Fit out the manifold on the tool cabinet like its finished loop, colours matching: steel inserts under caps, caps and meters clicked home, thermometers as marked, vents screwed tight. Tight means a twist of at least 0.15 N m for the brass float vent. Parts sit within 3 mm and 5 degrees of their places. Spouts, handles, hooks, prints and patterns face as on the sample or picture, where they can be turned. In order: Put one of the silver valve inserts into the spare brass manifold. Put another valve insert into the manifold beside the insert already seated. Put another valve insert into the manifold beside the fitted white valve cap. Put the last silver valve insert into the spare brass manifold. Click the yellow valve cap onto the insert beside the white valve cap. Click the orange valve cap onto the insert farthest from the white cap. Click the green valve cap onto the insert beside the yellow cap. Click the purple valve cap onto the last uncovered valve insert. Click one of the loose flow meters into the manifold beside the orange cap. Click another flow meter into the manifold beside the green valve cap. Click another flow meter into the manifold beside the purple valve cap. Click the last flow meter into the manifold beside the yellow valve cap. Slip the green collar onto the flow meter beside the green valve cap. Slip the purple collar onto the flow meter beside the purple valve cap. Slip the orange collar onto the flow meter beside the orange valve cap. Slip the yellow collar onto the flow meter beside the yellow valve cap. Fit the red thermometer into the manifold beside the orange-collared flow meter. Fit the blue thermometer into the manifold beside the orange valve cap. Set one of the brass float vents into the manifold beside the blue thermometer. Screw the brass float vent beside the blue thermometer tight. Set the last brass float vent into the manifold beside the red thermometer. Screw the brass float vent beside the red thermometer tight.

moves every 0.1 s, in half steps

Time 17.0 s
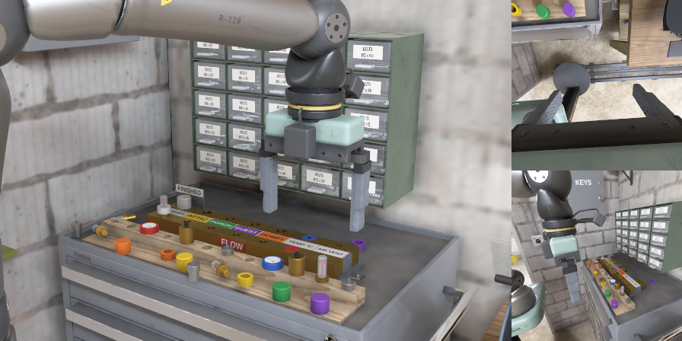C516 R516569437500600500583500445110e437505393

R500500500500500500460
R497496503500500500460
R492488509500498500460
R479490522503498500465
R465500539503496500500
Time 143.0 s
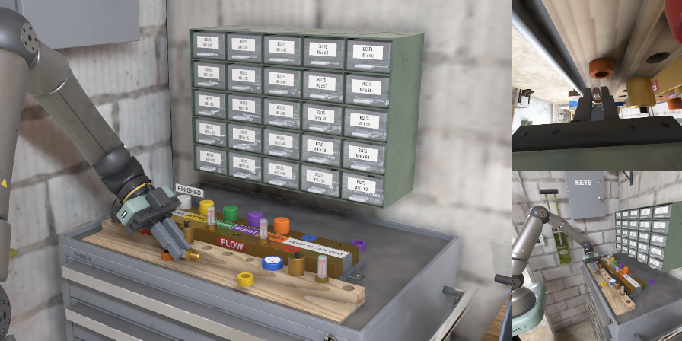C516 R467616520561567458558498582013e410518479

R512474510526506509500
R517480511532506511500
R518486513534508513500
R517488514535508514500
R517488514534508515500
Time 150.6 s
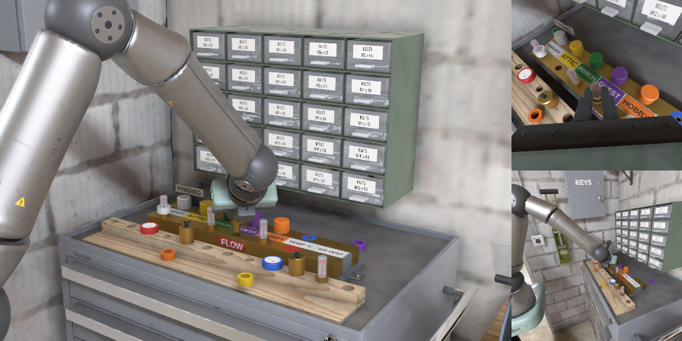C516 R490605538486562577598500517013e450509445

R500514500
R500516500
R500518500
R500524497
R501530496
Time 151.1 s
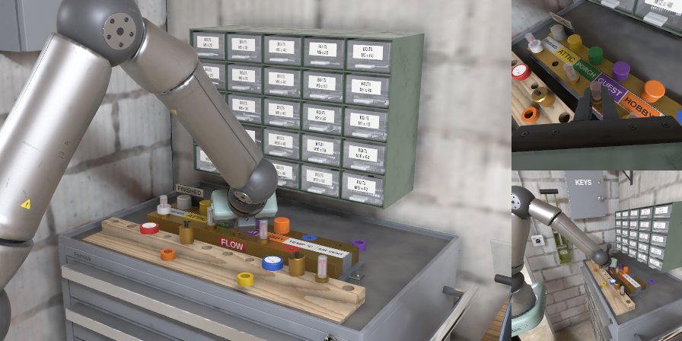C516 R490610539486561578598500517013e453511446

R501526496
R501526496
R501532496
R501540496
R501544496493500499500
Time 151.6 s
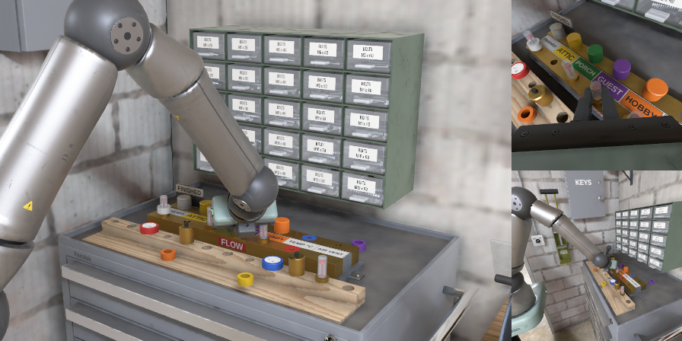C516 R490611539486559579598500518013e455512446

R501544496
hold
hold
R501530496
R501516496
R501508496
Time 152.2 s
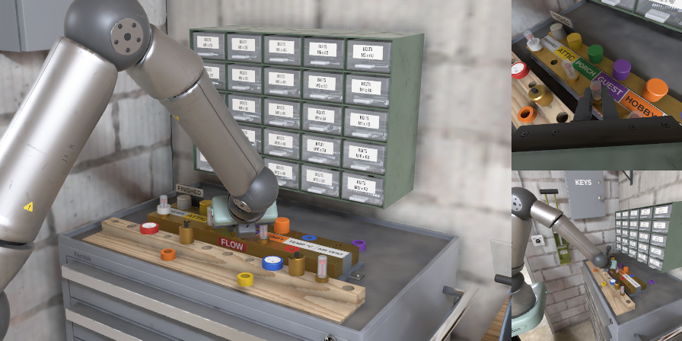C516 R490611539486559580598500518013e455512446

R501502496
R502500494
R502498494
hold
hold
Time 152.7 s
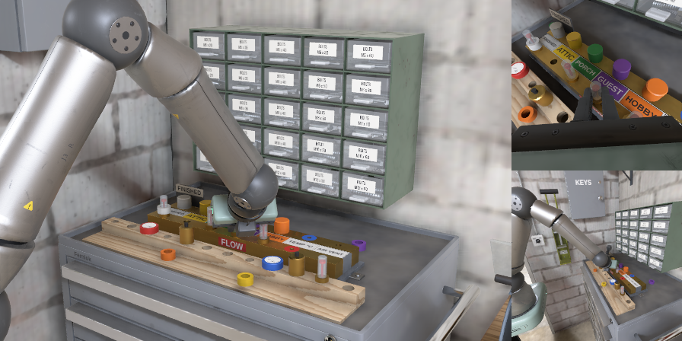C516 R490611539486560578598500518013e454512446

R501498496496500499510
hold
R499500494
hold
R501498493
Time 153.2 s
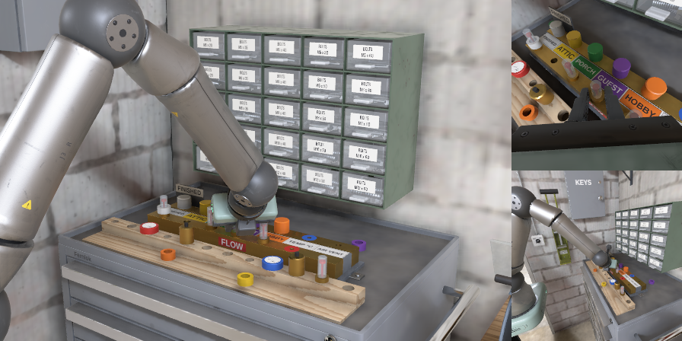C516 R490611538486562577598500518023e453511446

R504492483498500499500
R508486465491500498500
R512486445484500497500
R516488428475500495500
R522490417468500494500
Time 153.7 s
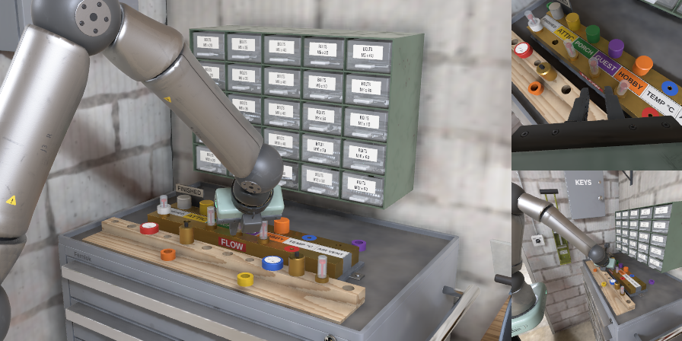C516 R494607524488573568598499518023e447507442

R528492416465500495500
R535492420464500493500
R540492430464500493506
R546492439464500493500
R552494447464500493500
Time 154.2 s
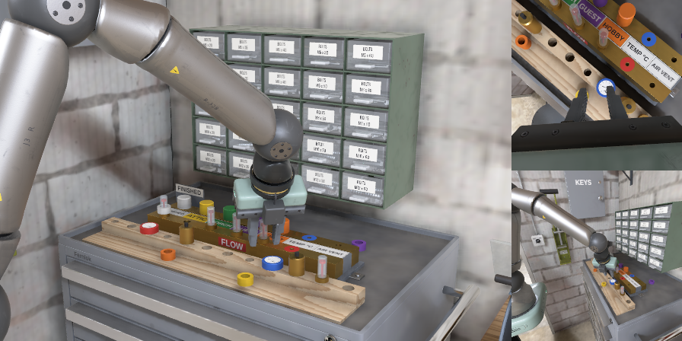C516 R504605504493591540598500518029e441504440

R557494454464500493500
R562492463464500493500
R567492473464500493500
R565496481468500494500
R557498488473500495500
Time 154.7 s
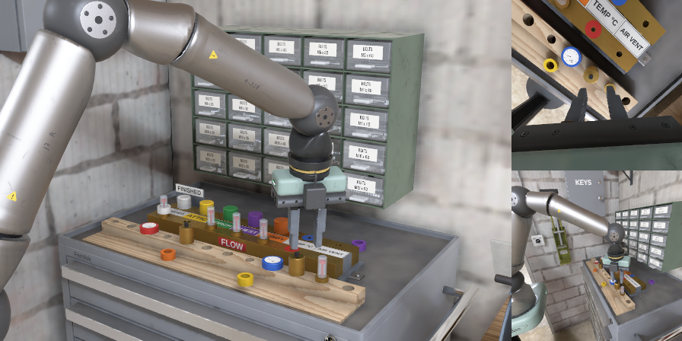C516 R521603496498600509598500518029e448509449

R545502490478500495500
R528508495487500497500
R515508497493500499500
hold
hold
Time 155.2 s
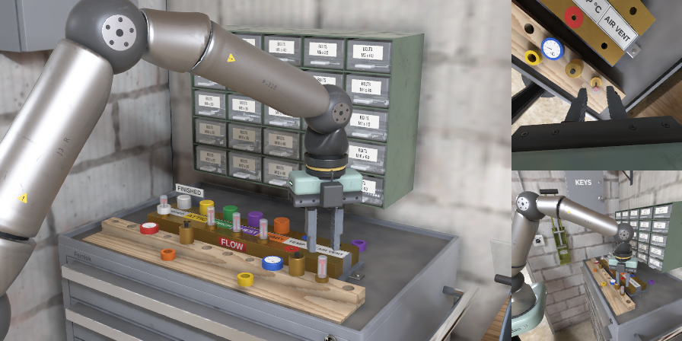C516 R527604495500600500598500518029e453514454

hold
hold
R500512497
R498522496
R500532497
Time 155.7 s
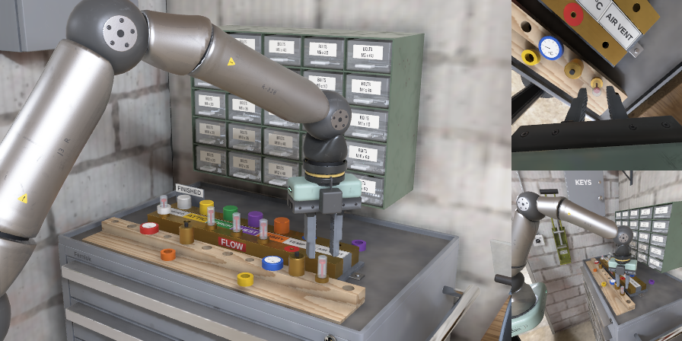C516 R527607494500600500598500518029e453514454

R500538500
R500536500
R500528500
R500518500
R500512500
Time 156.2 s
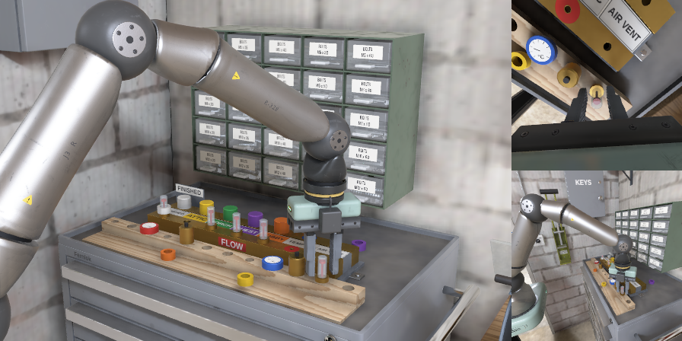C516 R527615494500600500598500518029e455516456

hold
R500502500
R500502500500500500494
hold
R500500500500500500494
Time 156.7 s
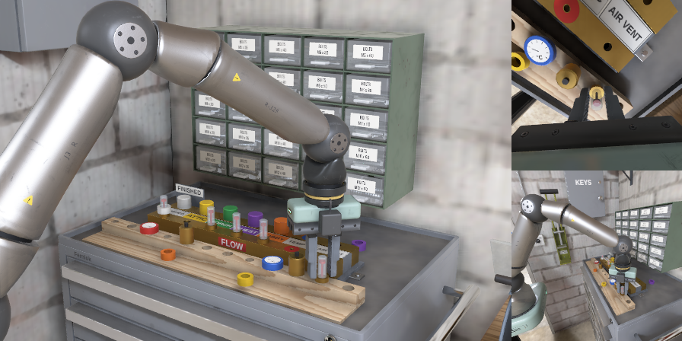C516 R527616494500600500598500518018e455516456

hold
R500500500500500500494
hold
R500500500500500500495
hold
R500500500500500500495
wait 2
R500486500
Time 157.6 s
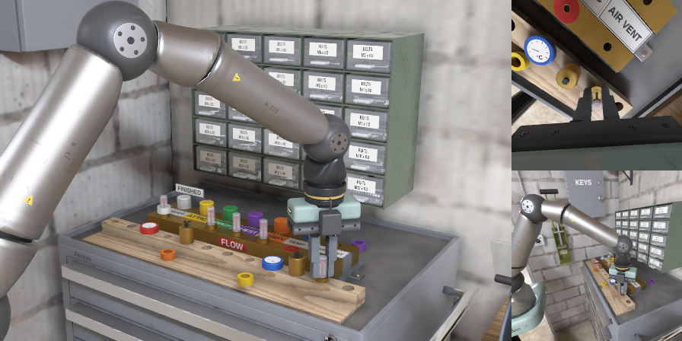C516 R527615494500600500598500518014e455516456

R500470500
R497454500500502500500
R495444503
R484442516500506500500
R470444530500510500500
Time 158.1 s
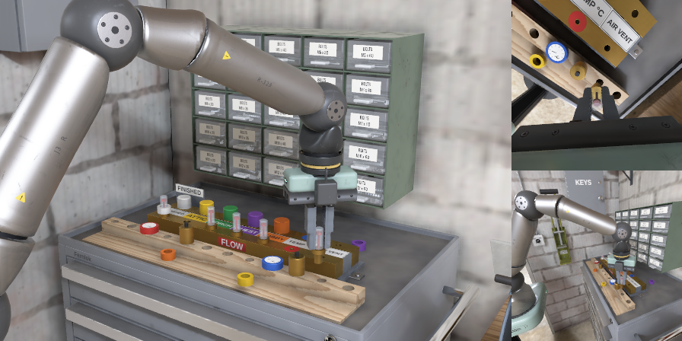C516 R524602496500600500599500514014e451513454

R453456547500516500500
R441470558500522500500
R432486569500524500500e462492523
R429494573500526500500
R425496575500528500500
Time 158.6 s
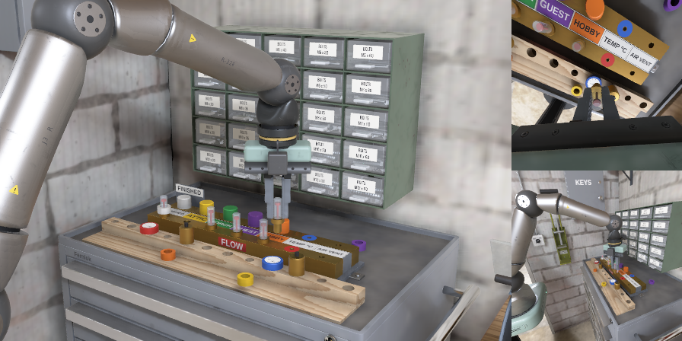C516 R509596512500600500600500495014e442510458

R426496574500528500500
R426496574502526501500
R425496575502526501500
R425496575500528500500
R426496574500528500500
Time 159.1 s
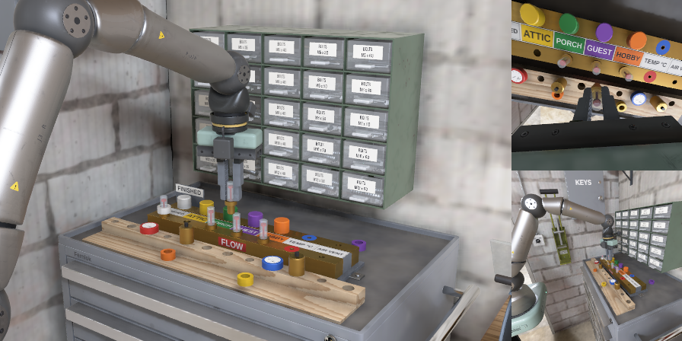C516 R488595533500600500595500469014e434511465

R426498574502526501500
R427498572502526501500
R431508570500526500500
R438522563500522500500
R454540545500516500500
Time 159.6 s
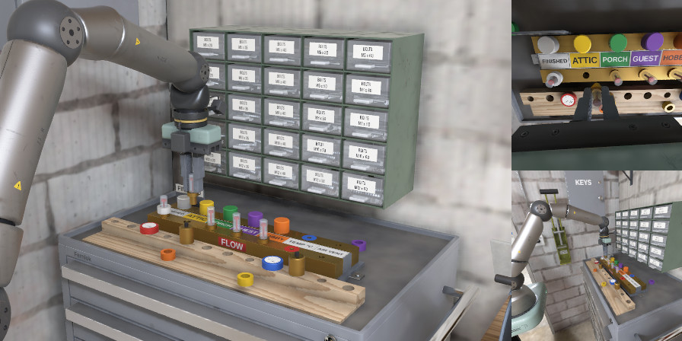C516 R469597552500600500585500448014e427516474

R470548530502512501500
R484542516
R495530506
R500514500
hold
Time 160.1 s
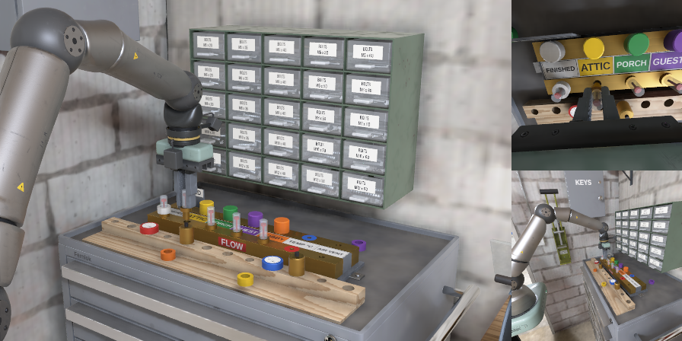C516 R465606556500600500582500443014e426519479

hold
R500500500
hold
R502504501
R502510504
R500514503
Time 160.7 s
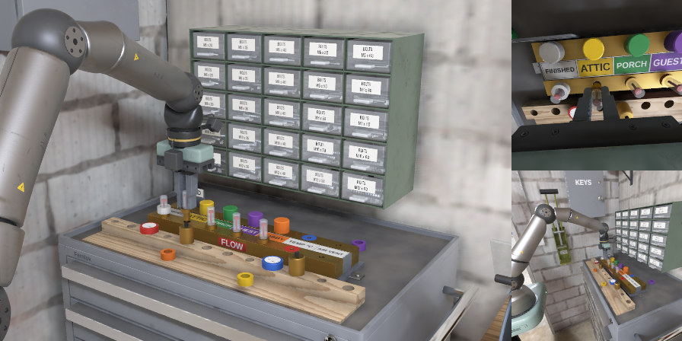C516 R465608556500600500582500443014e427519480

R500516500
R500520500
R500524500
R500524500
R500524500
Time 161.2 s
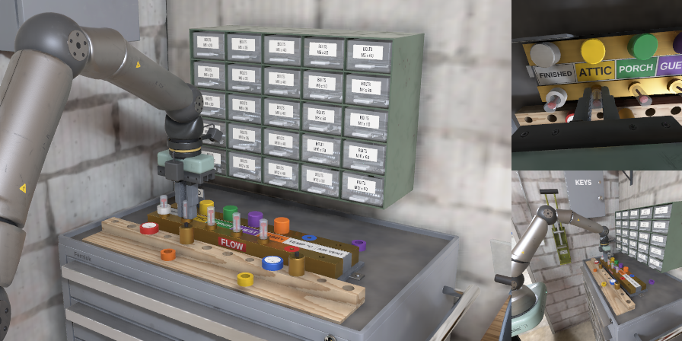C516 R465612556500600500582500443014e427521481

R500530500
R500540500
R500544500
R500546500
hold
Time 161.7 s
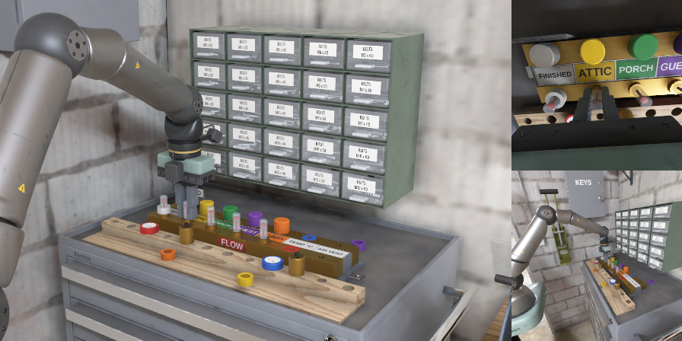C516 R465613556500600501582500443014e427521481

hold
R500530500
R500518500
R500510500
R500502500e493502505
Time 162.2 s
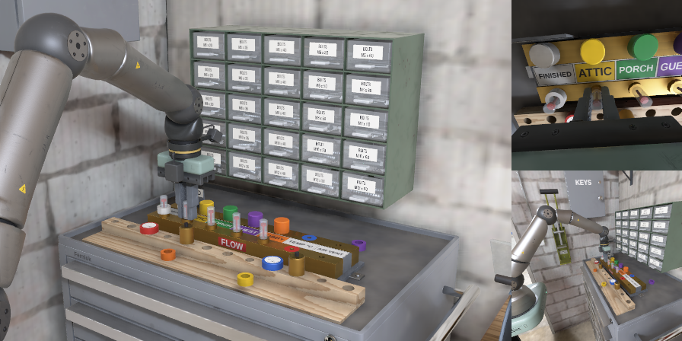C516 R465613556500600501582500443014e427521481

R500500500
R499498502
R500496500
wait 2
R500496500499500502510
R500496500497500500509
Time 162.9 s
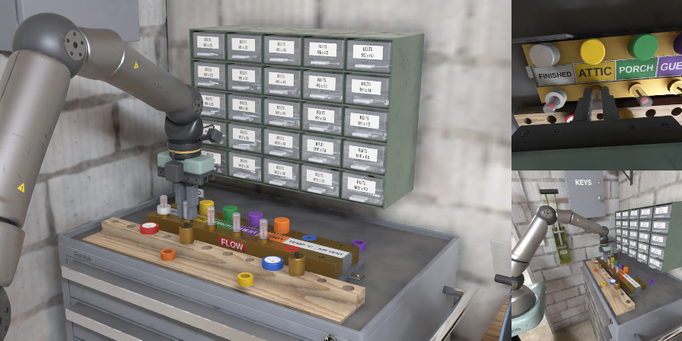C516 R465613556500600501582500443020e426521481

R498498499
hold
R500494500
R500480500
R498462506503500500500
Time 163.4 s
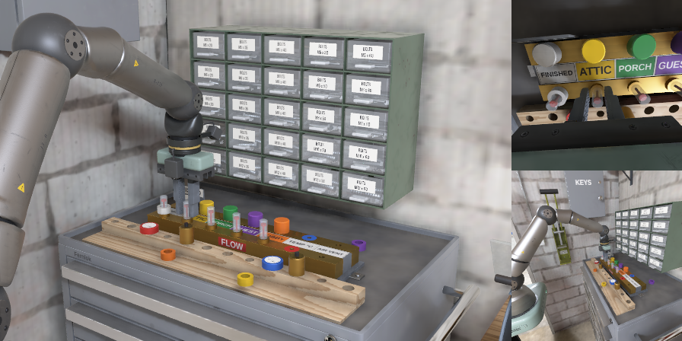C516 R465610556500600500582500443023e426521481

R494444511
R488448524503500497500
R478466542505500497500
R470486561507500495500
R463500579509502495500
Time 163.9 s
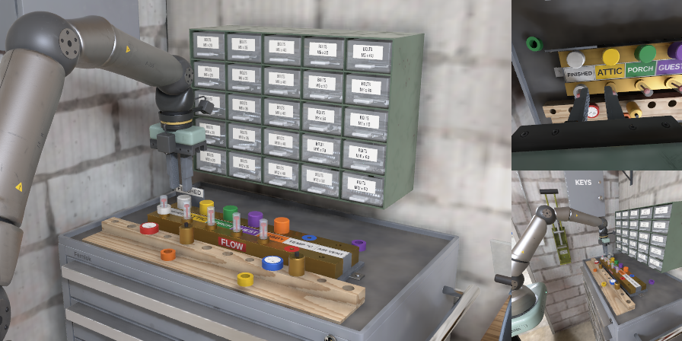C516 R461600565503600504582500443023e424521482

R456506591511502493518
R453506594512500492500
R457506589512500492500
R463506576511500493500
R473520561508500494500
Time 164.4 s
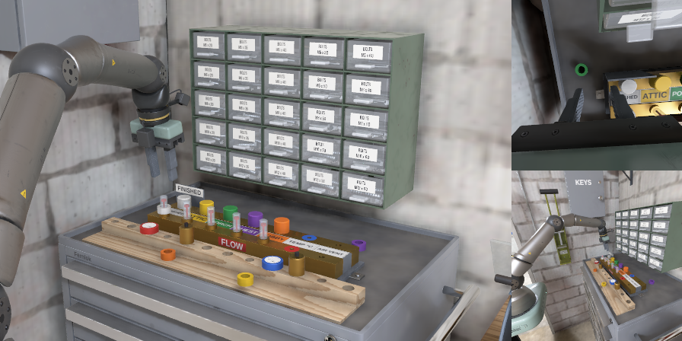C516 R449601589510599514582500443041e419533494

R485542550507500495500
R495560537
R501564527503500500500
R504556517
R505540509
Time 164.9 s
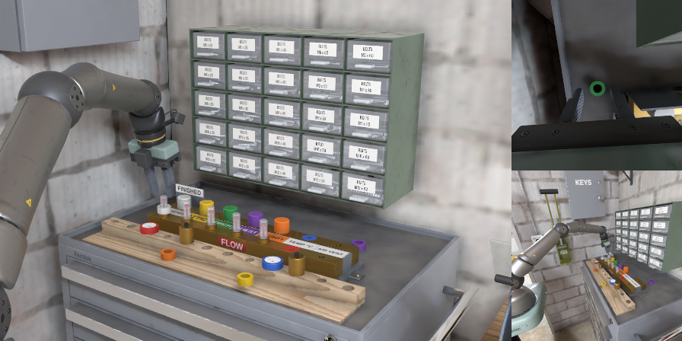C516 R447616599512598517582500442041e419544502

R502524504
hold
R500502500
hold
hold
R503508500
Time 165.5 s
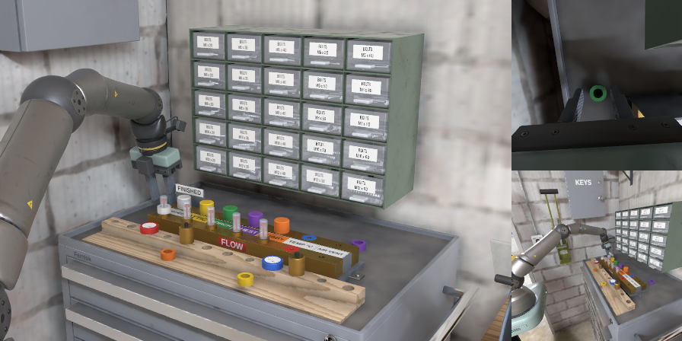C516 R448619599512598517582500442041e419546503

R504516501
R504520501
R503518503
R503514503
R502510501
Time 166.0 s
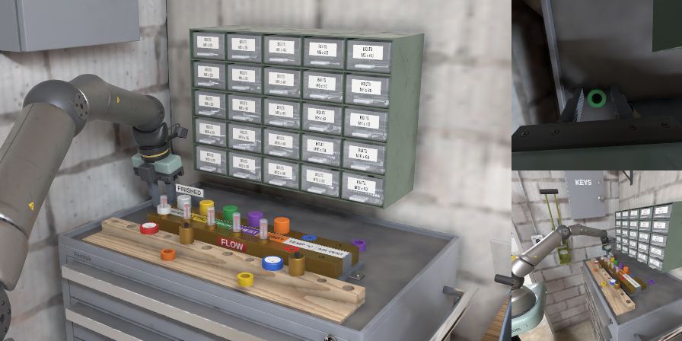C516 R449623600512598517582500442041e419548504

R500504500
hold
R500500500500498500497
hold
R500500500500500500497
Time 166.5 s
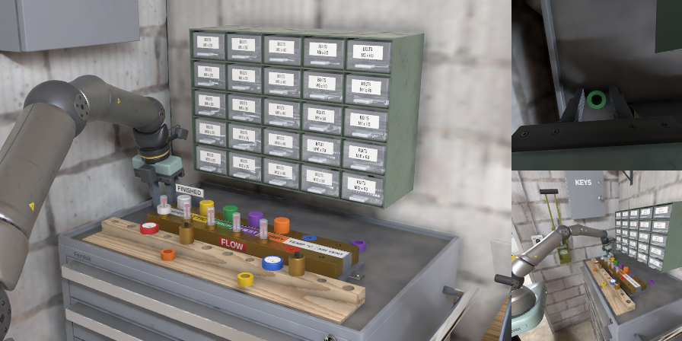C516 R449624600512598517582500443038e420548504

hold
R500500500500500500497
hold
R500500500500500500497
hold
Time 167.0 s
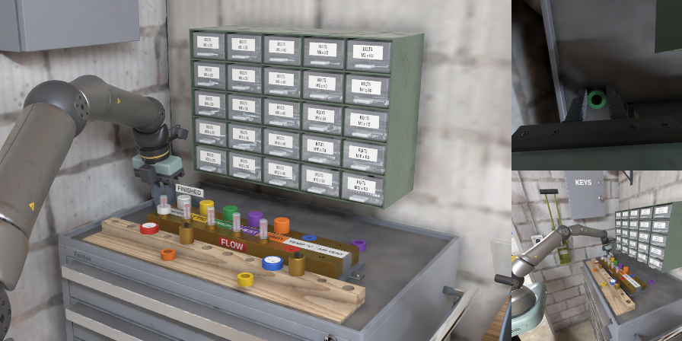C516 R449624600512598517582500443029e420548504

R500500500500500500497
hold
R500500500500500500497
hold
R500500500500500500497
R500500500500500500497
R500500500500500500497
hold
R500500500500500500497
R500498500
R500486500
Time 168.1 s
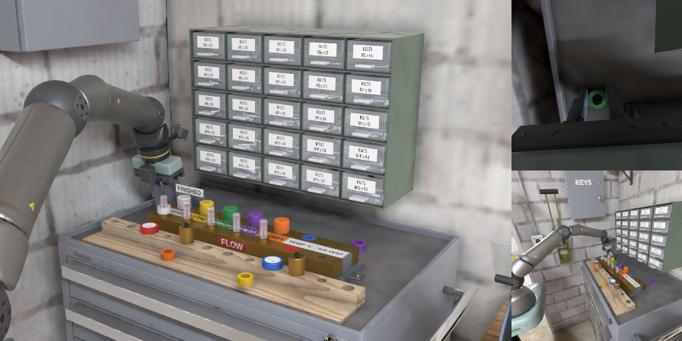C516 R449623600512598517582500443026e420548504

R500472500
R501454498
R503440497
R505430494
R506430489
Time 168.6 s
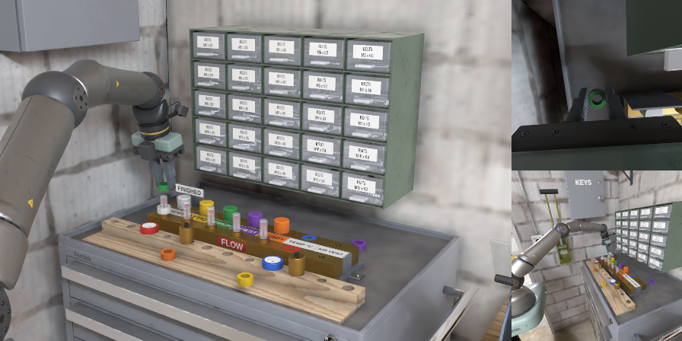C516 R449608599512598517582500443026e420544502

R511440481
R518454468
R527474455
R536490441
R544498425
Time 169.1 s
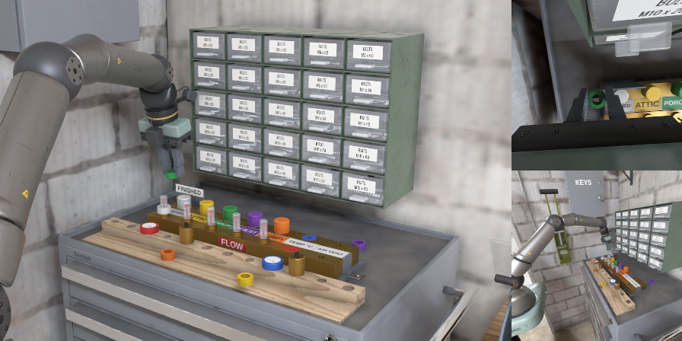C516 R457600587512598517582500443026e421532493

R552500413
R554500410
R555500408e506450443
R554500410
R553500411
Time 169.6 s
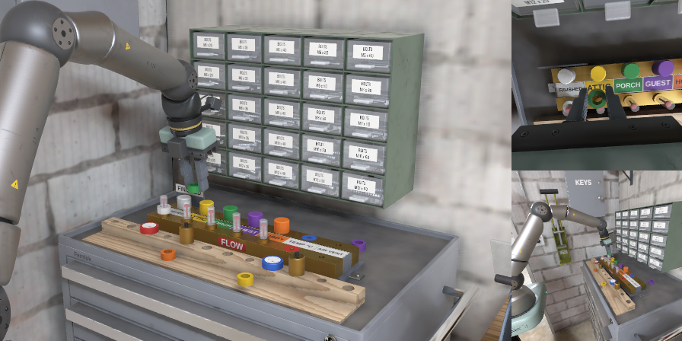C516 R471600562512598518582500443026e424517477

R548502420
R538502435
R525508458
R515512476
R505508491
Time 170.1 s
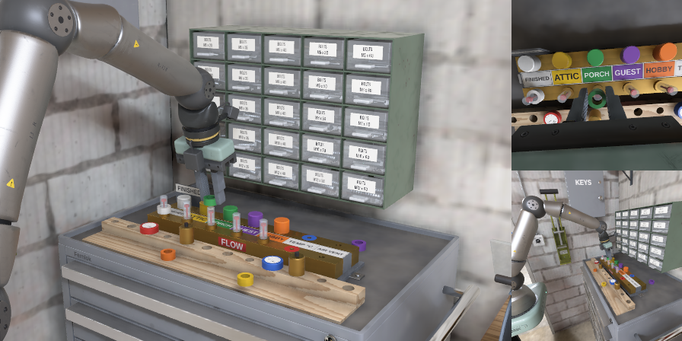C516 R479602549512598517582500443026e426511468

R501502498
hold
hold
R500506500
R498512499
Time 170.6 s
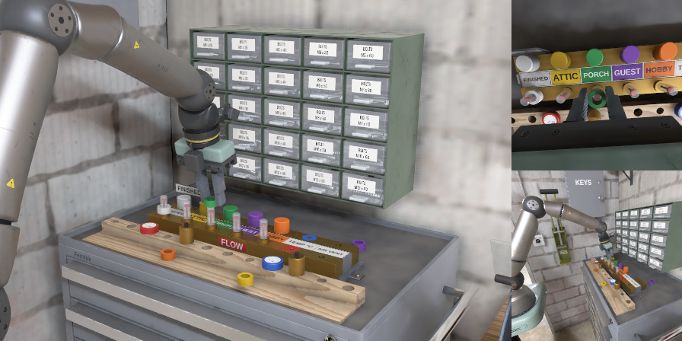C516 R479603549512598517582500443026e427511468

R498518499
R500520500
R502526501
R500530500
R500530500
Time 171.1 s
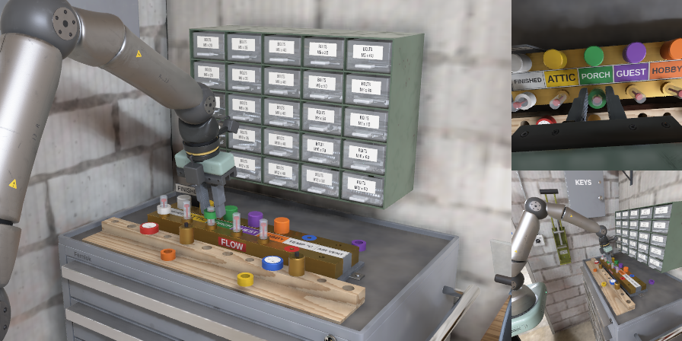C516 R479609549512598517582500443026e427513470

R500528500
R500522500
R500516500
R500510500
hold
R500506500500500500497
R500502500
hold
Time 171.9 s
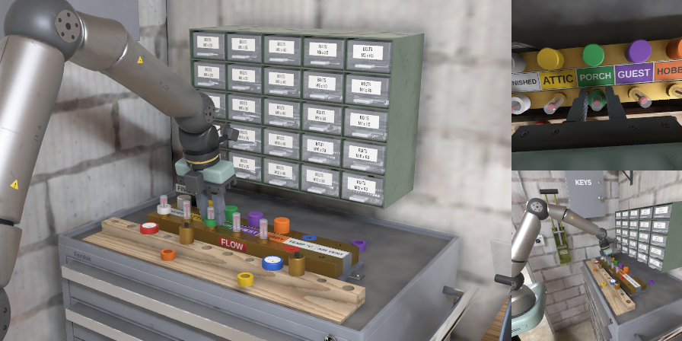C516 R479612549512598517582500443026e428513471

hold
hold
hold
R500502500500500500510
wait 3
R498492499
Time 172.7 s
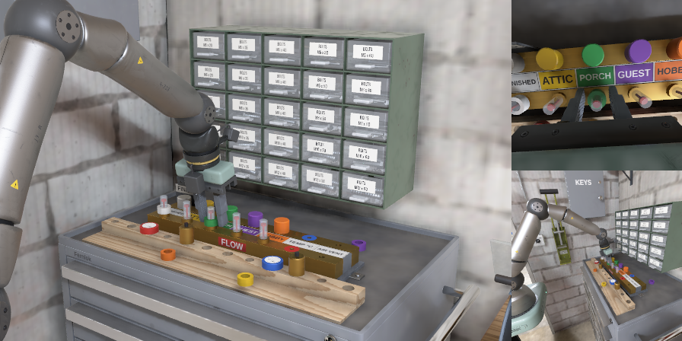C516 R479613549512598517582500443036e428514471

R497480497
R501464493
R505448488501500498500
R517450486505500497500
R533466486507500495500
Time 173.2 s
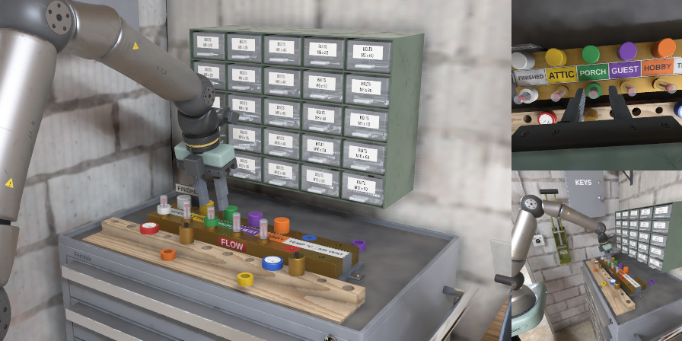C516 R480602546513597519582500443036e426510466

R554488485509500492500
R572502485513500490500
R586510481516500490500
R598514480517500488500
R600514479519500487505
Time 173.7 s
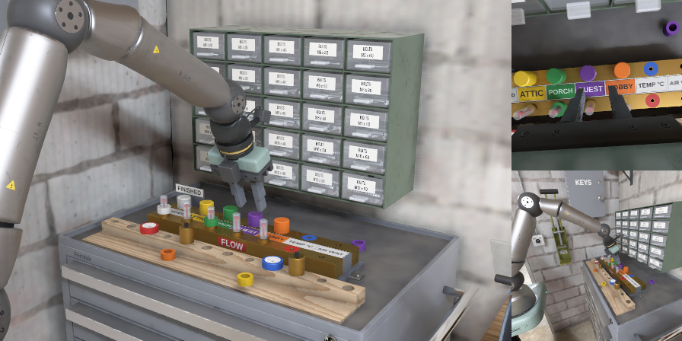C516 R498602542520593530582500443036e434510462

R599512478519500487500
R599512478519500487500
R599512481519500487500
R598512480519500487500
R593512479519500487500
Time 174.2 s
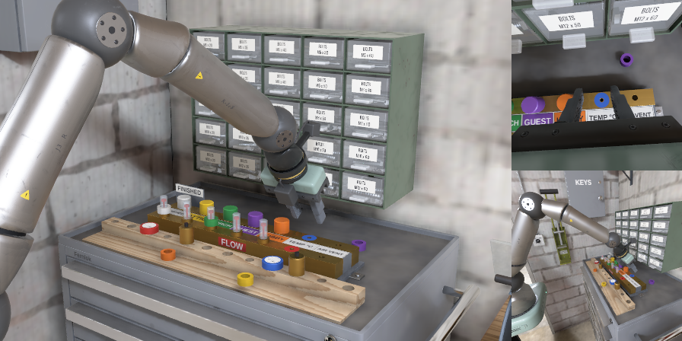C516 R528606536532582547582500443041e449513457

R585516485515500489500
R572522498512500492500
R558530512511500493500
R545538521
R531538526
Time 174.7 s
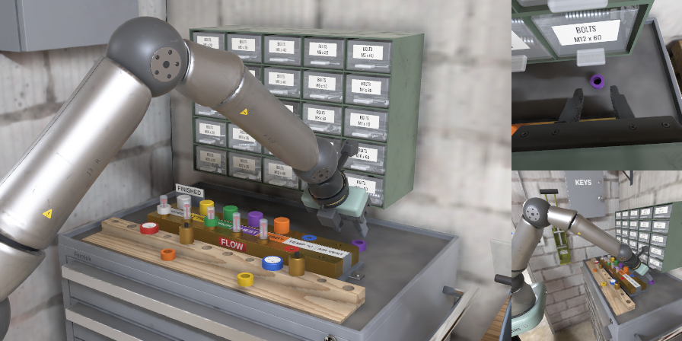C516 R547613536538575555582500443041e466522454

R516528521501500498500
R509516510
hold
hold
hold
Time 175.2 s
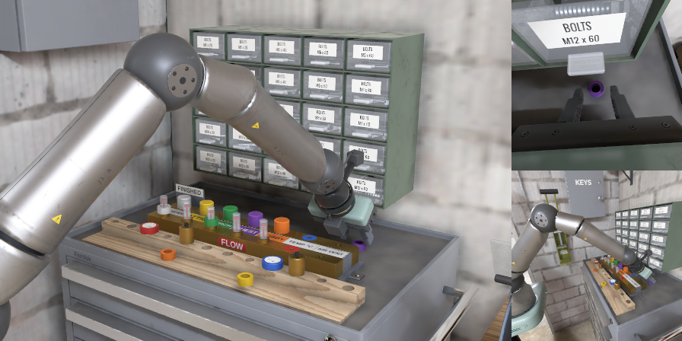C516 R549617539538574555582500443041e469526456

R502508507
R504516514
R506520515
R507516514
R507514511
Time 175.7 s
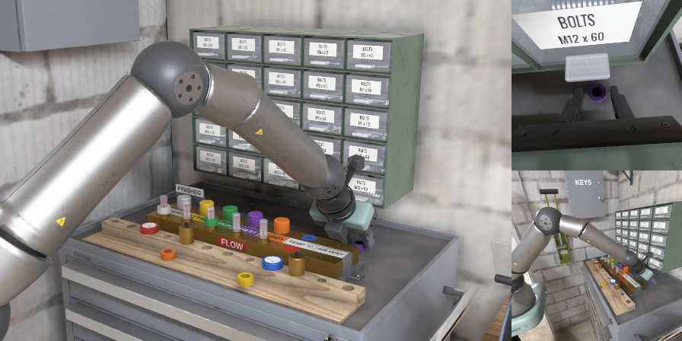C516 R550621542538574555582500443041e471529459

R505508507
R503502503
hold
hold
R501500498500500500497
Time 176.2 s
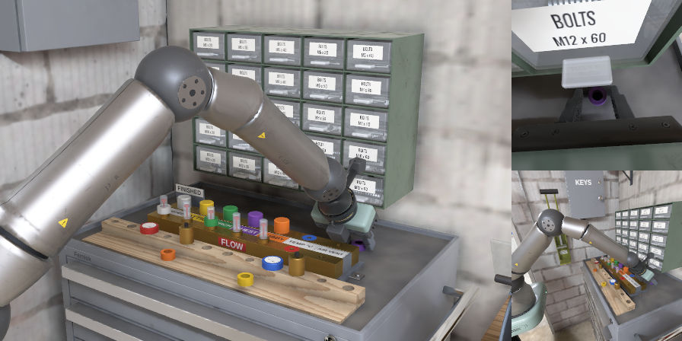C516 R551622543538574555582500443041e472530460

hold
R500500500500500500497
hold
R500500500500500500497
hold
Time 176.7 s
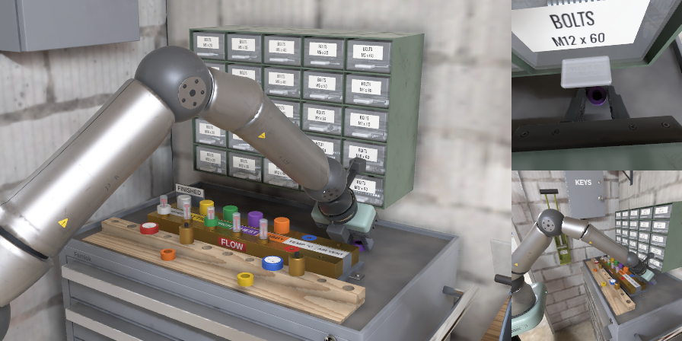C516 R551622543538574555582500443032e472530459

R500500500500500500497
hold
R500500500500500500497
hold
R500500500500500500497
hold
R500500500500500500497
R500500500500500500497
R500500500500500500497
R500500500500500500497
hold
R498498499500500500497
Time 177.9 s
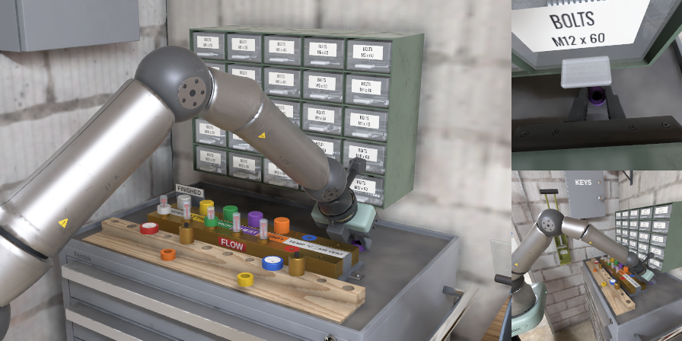C516 R551622543538574555582500443025e472530459

R498486499
R494470501
R477456499499494502500
R456448497497488500500
R434450495497484500500
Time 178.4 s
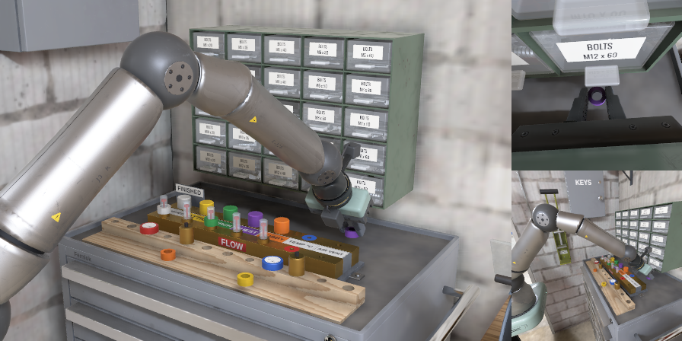C516 R546613543536575556584500447025e467524457

R416458495497480503500e456454471
R406466494499476502500
R397470495499474502500
R396470491499474502500
R394470493500474500500
